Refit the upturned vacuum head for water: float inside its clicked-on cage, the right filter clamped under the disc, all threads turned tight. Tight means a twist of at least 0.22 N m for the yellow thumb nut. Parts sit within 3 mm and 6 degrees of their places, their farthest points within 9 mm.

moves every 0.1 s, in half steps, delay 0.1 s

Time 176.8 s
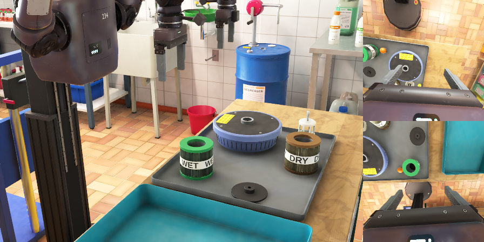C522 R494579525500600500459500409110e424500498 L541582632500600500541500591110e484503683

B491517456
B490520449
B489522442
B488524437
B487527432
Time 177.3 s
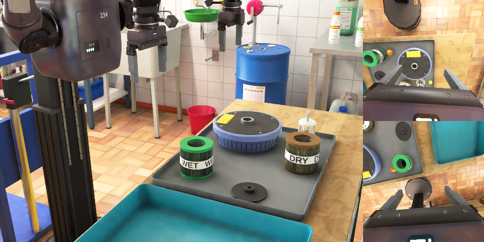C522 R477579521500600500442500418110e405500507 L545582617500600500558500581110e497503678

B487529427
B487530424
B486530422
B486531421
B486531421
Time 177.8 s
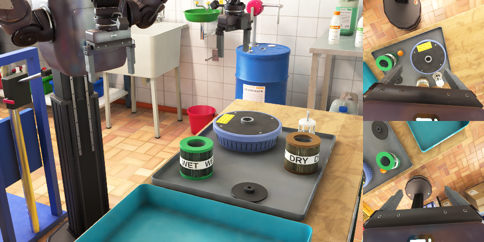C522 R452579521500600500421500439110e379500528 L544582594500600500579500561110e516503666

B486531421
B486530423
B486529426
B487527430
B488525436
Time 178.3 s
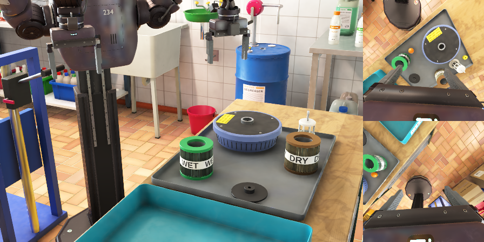C522 R427579529500600500406500465110e359500557 L536582571500600500594500535110e531503648

B489522442
B490520448
B492518455
B493515462
B494511470
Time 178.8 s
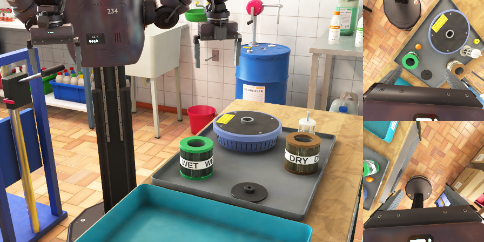C522 R411579538500600500401500484110e351500581 L527582557500600500599500515110e538503633

B496507479
B498504489
hold
hold
hold
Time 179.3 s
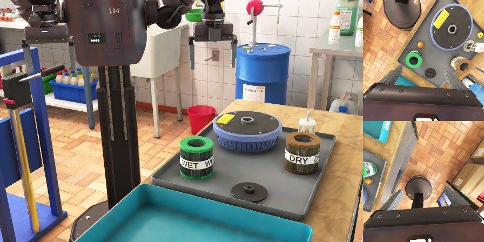C522 R408579541500600500401500490110e349500589 L524582554500600500599500510110e539503627

hold
hold
L495520507500528500500
L492542510500560500500
L491554511500578500500
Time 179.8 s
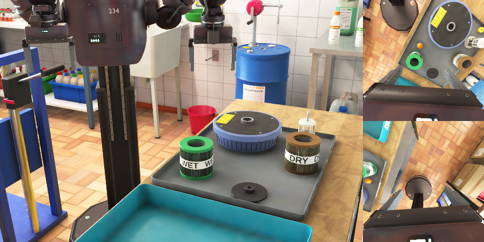C522 R408579541500600500401500490110e349500589 L524585554500600500600500495110e540503628

L490556513500588500500
L488552513500594500500
L489550511498594499500e507514488
L491550511498594499500e514522486
L493548512500594500500
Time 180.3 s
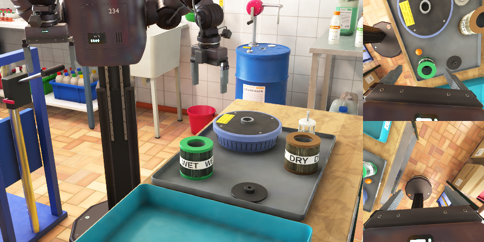C522 R408579541500600500401500490110e349500589 L522601557500600500561500421110e542505626

L494548510500594500500
L492548510500594500500e497506481
L490548509500594500500e506520479
L491550511500594500460e505518478
L493554512500594500460e499514476
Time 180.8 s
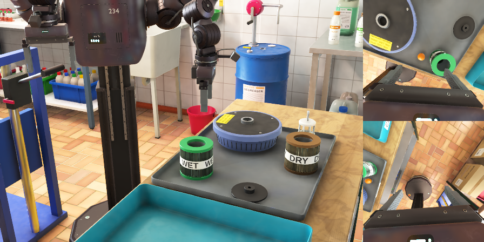C522 R408579541500600500401500490110e349500589 L520615559500600500475500403110e543509623

L492558510500594500460e505524472
L492566510499594502500
L492574510499594502460e502528464
L492580510498586499500e501538460
L493582508498572499500e495538455
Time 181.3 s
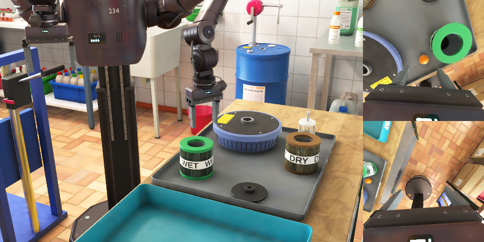C522 R408579541500600500401500490110e349500589 L518634562500600501409500460064e544515615

L495566507500550500500
L496544505500530500500
L499520504
L499504504
hold
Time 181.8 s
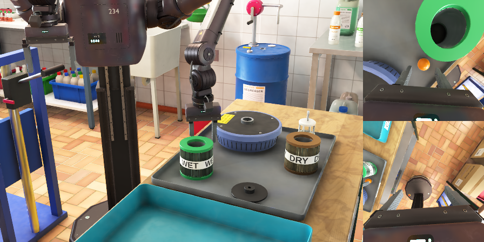C522 R408579541500600500401500490110e349500589 L517648562500600501400500492060e542522607

hold
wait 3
L497496503
hold
hold
L499498502500502500500
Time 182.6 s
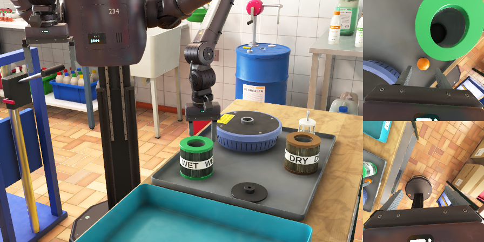C522 R408579541500600500401500490110e349500589 L517647563500600500400500492060e542522607

hold
L499506502
L499518502
L500530500
L500540500
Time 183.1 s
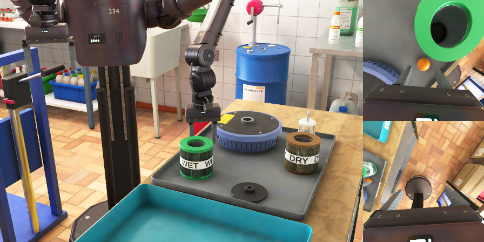C522 R408579541500600500401500490110e349500589 L517649563500600500400500493060e542523606

L500538500
L497530501
L497518501498500499477
hold
hold
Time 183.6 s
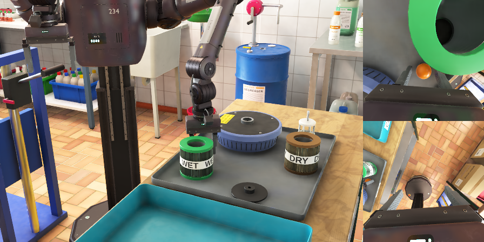C522 R408579541500600500401500490110e349500589 L517659562500600500400500493060e541528601

hold
hold
hold
L499488502500498500500
L499466504500494500500
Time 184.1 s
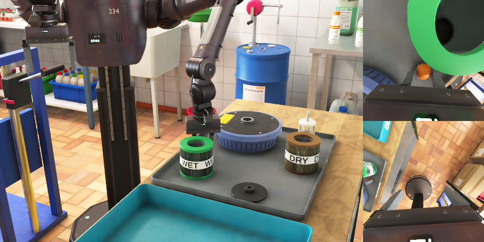C522 R408579541500600500401500490110e349500589 L517659562500600500400500493039e541528601

L505444509500482500500
L517426516500466500500
L529426525500456500500
L540440534500452500500
L549456539500452500500
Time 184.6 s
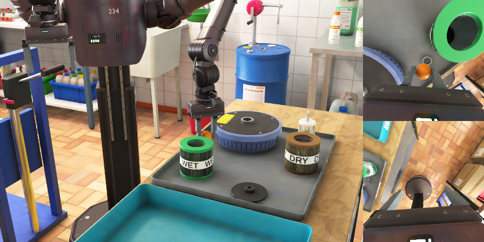C522 R408579541500600500401500490110e349500589 L521643565500600500405500469039e546521614

L550466542500452500500
L552476543500450500500
L552482543503452499500
L554486543503452499500
L556488544501452498500
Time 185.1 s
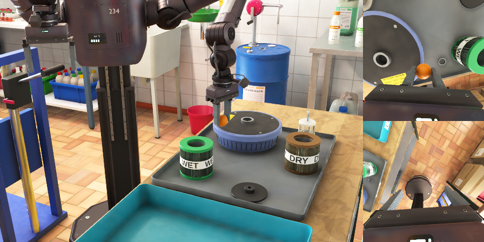C522 R408579541500600500401500490110e350500589 L535635576499600500429499429039e556524636

L557492547501452498500
L560494550500452500500
L561500553500454500500
L561506551501458498500
L546516540501470498500
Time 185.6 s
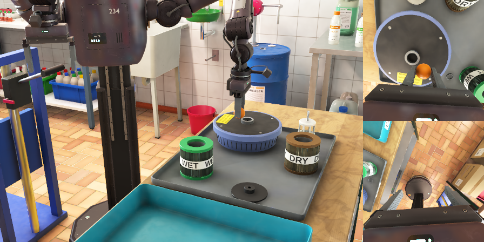C522 R408579541500600500401500490110e349500589 L552634589499600500468499405039e556524652

L522526520501486498500
L504522506
L497510501
hold
hold
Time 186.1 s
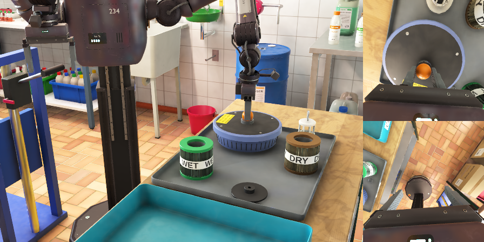C522 R408579541500600500401500490110e350500589 L558639594500600500482500402039e556524654

hold
hold
L499498502500500500511
hold
hold
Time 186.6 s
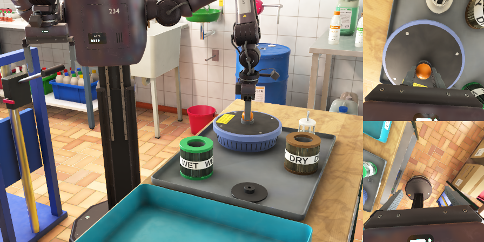C522 R408579541500600500401500490110e350500589 L558639594500600500482500402039e556524654

hold
hold
hold
L497488503500500500526
L497468503
L517456494498504495500
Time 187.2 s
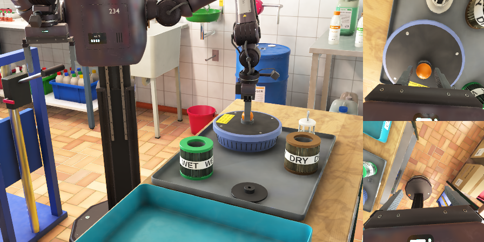C522 R408579541500600500401500490110e350500589 L558638594500600500482500402064e556524654

L552456484495510485500
L576466477494514478500
L587476472493518475500e496488483
L585482472493520474500
L580484472492518473500
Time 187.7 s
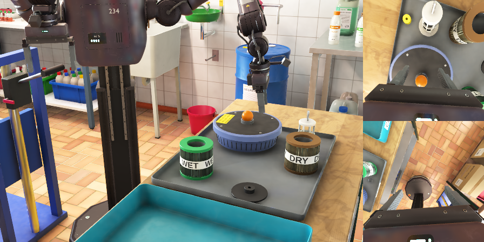C522 R408579541500600500401500490110e350500589 L573628589514599495472499404076e553518654

L578484473489518474500
L580484474487518473500
L578484473489518474500
L575486474489516478500
L565488477490512483500
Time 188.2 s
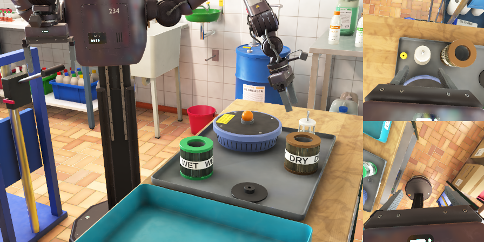C522 R408579541500600500401500490110e349500589 L596625581536592482455500411076e553518653

L545492484492508488500
L525494493496504494500
hold
L497496501
hold
